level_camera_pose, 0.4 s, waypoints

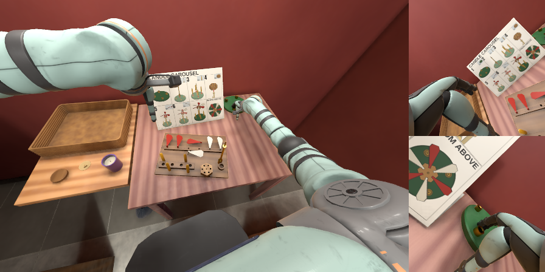R 218 582 632, -2 99 14, -15 -15 98, 81, tips 13 -10 103, 18 91 104, 4 90 105. L -143 270 305, 0 100 0, 35 0 -94, 81, tips 13 10 103, 18 -89 104, 3 -90 105. Camera 605, 3 80 60, 100 -4 0
R554645408498599514485485598081t500500500i500500500m500500500 L464567326500600500535500406081t500500500i500500500m500500500

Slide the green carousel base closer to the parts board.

R568645393496600509462490592081i499497501 L464568326
